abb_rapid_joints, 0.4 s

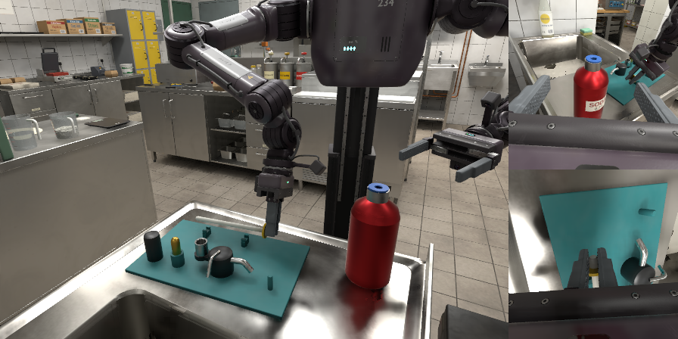R joints 75 47 -105 108 -56 -37 -119, 477 -179 922, 38 -4 -93, 92 -13 38, 10. L joints 7 79 -59 127 19 10 -131, 422 119 1074, 63 -76 -17, -77 -64 1, 110. Torso joints 856. Base. Camera 1043 -62 1299, -89 -24 -38, -25 97 -3
T_ROB_R: MoveAbsJ [75.0,46.8,-105.2,107.8,-55.6,-37.4,-118.7], vmax, fine, tool0;
T_ROB_R: g_MoveTo 10.5;
T_ROB_L: MoveAbsJ [7.3,79.4,-59.0,127.4,19.1,9.6,-131.0], vmax, fine, tool0;
T_ROB_L: g_MoveTo 110.0;
Set_torso [856.3];
Set_base [0.0,0.0,0.0];

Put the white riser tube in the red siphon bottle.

T_ROB_R: MoveAbsJ [81.7,61.9,-97.4,122.1,-51.5,-25.1,-116.4], vmax, fine, tool0;
T_ROB_R: g_MoveTo 0.0;
Set_base [-0.1,0.0,0.0];
